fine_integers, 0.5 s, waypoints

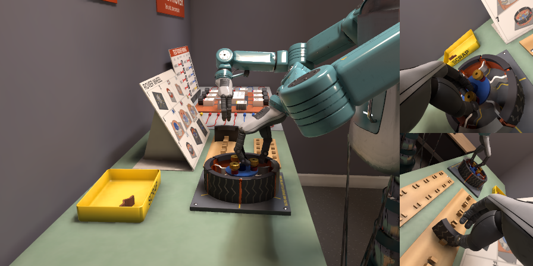R 494 -358 93, 0 0 -100, 1 100 0, 24, tips 15 27 125, 24 66 125, 7 66 125. L 402 50 79, 0 0 -100, -95 -31 0, 22, tips 15 -28 125, 24 -64 126, 6 -65 126. Base. Camera 421 888 387, 13 -95 -27, -99 -13 -2
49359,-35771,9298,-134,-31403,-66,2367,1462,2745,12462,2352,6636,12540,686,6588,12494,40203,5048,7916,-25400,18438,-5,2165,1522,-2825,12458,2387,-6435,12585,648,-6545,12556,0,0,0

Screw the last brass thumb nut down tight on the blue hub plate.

49350,-35752,9317,-133,-31402,-66,2361,1470,2756,12462,2347,6675,12539,687,6583,12497,40249,5093,7831,-17141,26268,109,255,1640,-4388,12011,2305,-5526,12371,646,-5770,12296,11,-14,-4
